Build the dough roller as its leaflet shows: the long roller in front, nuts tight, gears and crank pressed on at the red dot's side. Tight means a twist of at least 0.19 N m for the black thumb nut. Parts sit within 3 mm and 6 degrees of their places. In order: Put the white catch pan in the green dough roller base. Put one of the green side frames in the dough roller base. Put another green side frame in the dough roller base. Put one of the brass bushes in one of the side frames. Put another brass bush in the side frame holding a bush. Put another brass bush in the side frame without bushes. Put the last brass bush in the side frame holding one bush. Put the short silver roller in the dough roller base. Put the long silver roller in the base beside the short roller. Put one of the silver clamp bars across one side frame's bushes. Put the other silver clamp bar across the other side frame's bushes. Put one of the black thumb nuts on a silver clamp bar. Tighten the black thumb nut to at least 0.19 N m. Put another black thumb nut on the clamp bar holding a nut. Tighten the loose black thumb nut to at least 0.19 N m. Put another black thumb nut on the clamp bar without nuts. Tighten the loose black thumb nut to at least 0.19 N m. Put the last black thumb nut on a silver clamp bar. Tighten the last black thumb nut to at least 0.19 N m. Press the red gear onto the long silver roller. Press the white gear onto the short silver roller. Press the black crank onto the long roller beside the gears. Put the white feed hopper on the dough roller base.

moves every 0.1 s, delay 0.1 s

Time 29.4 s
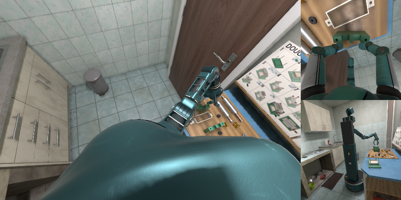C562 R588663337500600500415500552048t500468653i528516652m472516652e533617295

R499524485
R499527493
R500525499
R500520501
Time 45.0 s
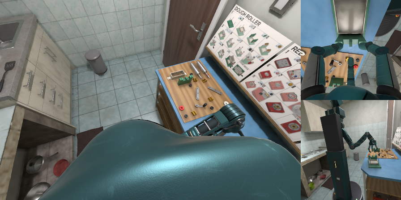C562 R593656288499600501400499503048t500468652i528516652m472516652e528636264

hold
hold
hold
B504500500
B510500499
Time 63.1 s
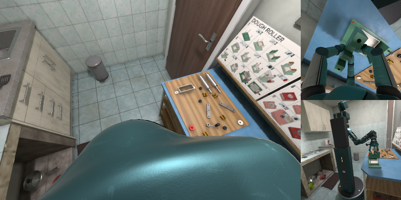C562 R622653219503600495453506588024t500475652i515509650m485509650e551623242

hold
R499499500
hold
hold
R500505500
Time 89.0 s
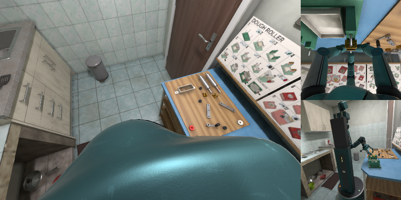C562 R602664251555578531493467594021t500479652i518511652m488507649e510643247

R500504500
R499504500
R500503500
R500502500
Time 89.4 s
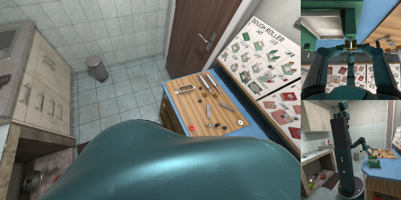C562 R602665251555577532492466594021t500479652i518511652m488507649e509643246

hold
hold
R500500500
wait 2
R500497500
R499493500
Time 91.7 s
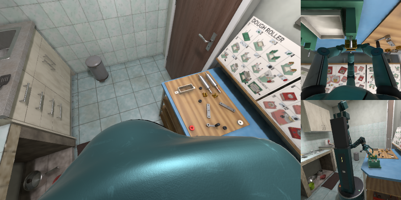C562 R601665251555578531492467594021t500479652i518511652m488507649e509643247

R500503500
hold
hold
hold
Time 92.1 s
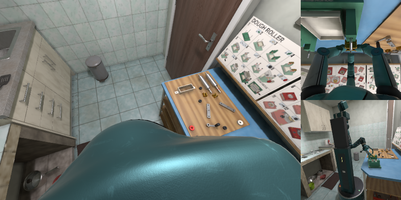C562 R602666251555578531492467594021t500478652i518511652m488507649e509644247

R499503500
R499506499
R500508499
R500508499
R499507500
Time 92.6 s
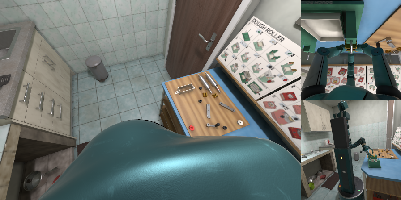C562 R602668250555577531492467594022t500478652i518511652m488507649e508644246

R499505500
R500503500
hold
hold
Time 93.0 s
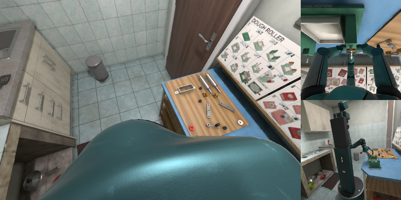C562 R601670250555578531492467594021t500478652i518511652m488507649e507644246

R500500500t500504499i494497498
Rt500501499i498499499
Rt500499500i501500500
Rt500499500i501501500m499501500
Rt500498500i502501500m498501500
Rt500497500i502501500m497502500
Rt500497500i502501500m497502500
Ri502501500
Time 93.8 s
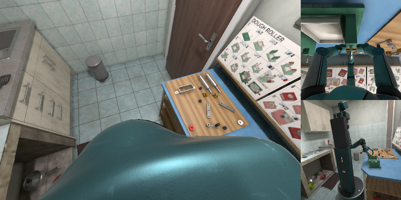C562 R602670251555578531492467594026t500476652i521512652m486508649e507644246

R499499500
R500494500m497502501
R500489501t500498500i502501500m494504502
R502482506500501500500m493504502
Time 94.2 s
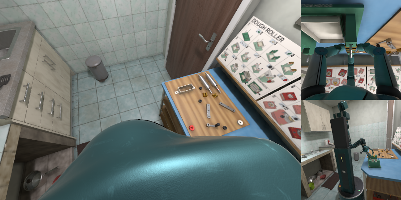C562 R602669251555577531492467594032t500474652i522513652m483510650e507644246

R503479513500503500500
R505482520500505500500m497502501
R506488523500506500500m498501501
R507494524500506500500
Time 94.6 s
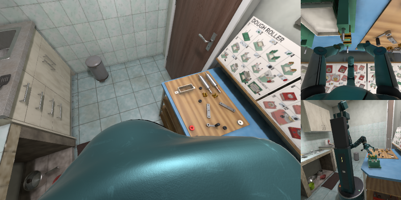C562 R603662256557577528497467595038t500472652i524514652m477513652e512643248

R506497524500506500500
R506499525500507500500
R506502525500507500500
R507505525499506500500
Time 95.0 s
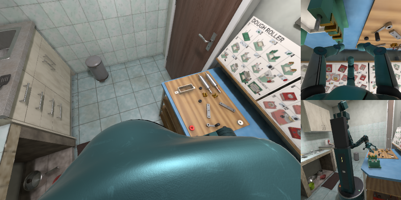C562 R606661266559577523506468594039t500472652i524514652m476514652e517642252

R506507524500506500500
R506508524500506500500
R506509522500506500500
R505507519500505500500
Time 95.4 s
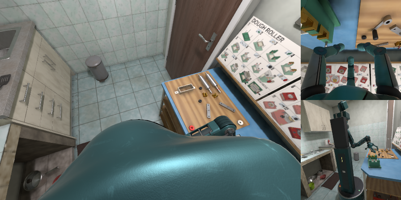C562 R608664276561578517515468594039t500472652i524514652m476514652e520640257

R503505514500504501500
R501502508
R500501503500500500500
hold
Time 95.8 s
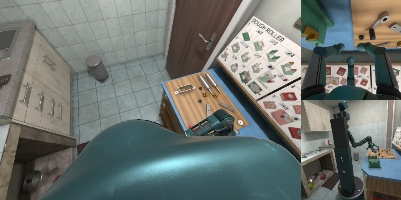C562 R610665281561578513519469593039t500472652i524514652m476514652e523638261

R500500499
hold
hold
B503500500
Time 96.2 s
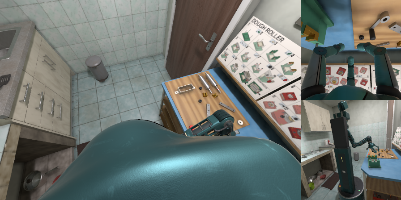C562 R610665281561578514519468593039t500472652i524514652m476514652e523638261

B512500499
B525500498
B539500496
B550500495
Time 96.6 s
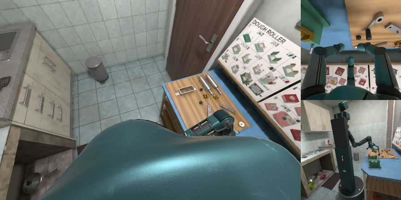C561 R609665282561578514519468593039t500472652i524514652m476514652e523639261

B558500494
B564499493
B566499493
B565499494
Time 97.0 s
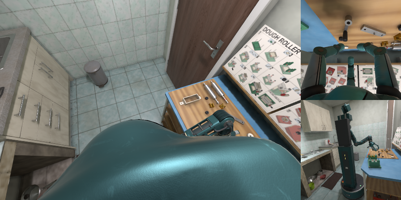C562 R610665281561578514519468593039t500472652i524514652m476514652e524638257

B562500496
B555500496
B545500496
B533500496
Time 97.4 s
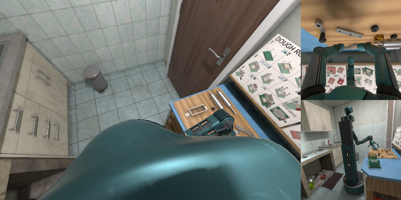C562 R610665280561578514519469593039t500472652i524514652m476514652e524638257

B520500498
hold
hold
hold
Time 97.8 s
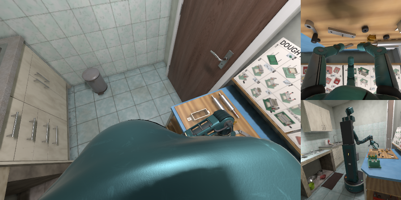C562 R610665280561578514519469593039t500472652i524514652m476514652e523638260

hold
hold
R502502507500501500500
R506503512
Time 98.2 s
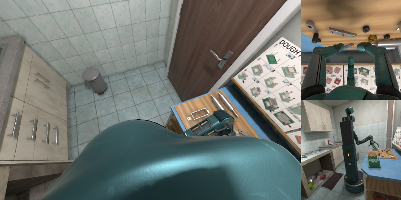C562 R610665281561578514519468593039t500472652i524514652m476514652e523638261

R510504518500502500500
R512505522500503500500
R512506524500503500500
R512506524500503500500
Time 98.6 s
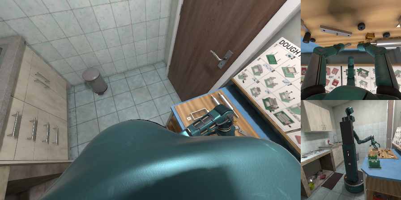C562 R614668289562578511522469592039t500472652i524514652m476514652e527636265

R512506524500503500500
R512506524500503500500
R512506524500503500500
R512506524500502500500
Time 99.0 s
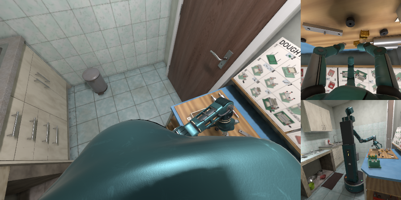C562 R619670298562578508527469591039t500472652i524514652m476514652e533631272

R512506524500502500500
R512506523500503500500
R510505520
R507504515500502500500
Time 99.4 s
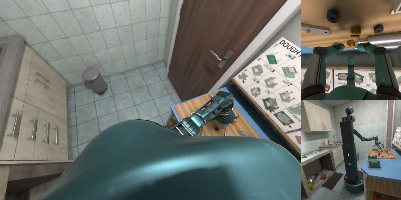C562 R624673308563578506530469590039t500472652i524514652m476514652e540623280

R504502508
R501500503
hold
hold
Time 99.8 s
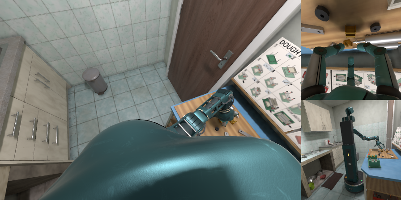C562 R626674311563578505531469590039t500472652i524514652m476514652e543619284

hold
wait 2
R500505500
R500511499501499500500
R500519499
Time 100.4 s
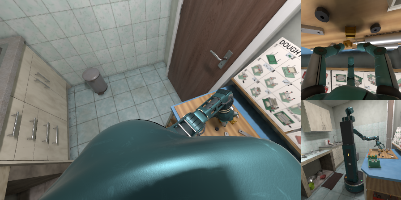C562 R626675311563578505531469590039t500472652i524514652m476514652e543619284

R500524499
R500522500
R500515500
hold
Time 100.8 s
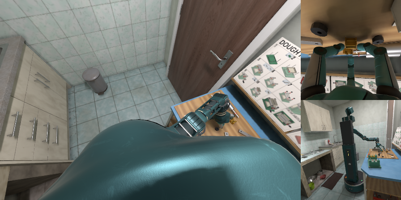C562 R626684310563578506530468590039t500472652i524514652m476514652e544618284

R499502500500500501500
hold
R500500500t500503500i498499500m502499500
Rt500508500i493496500m507496500
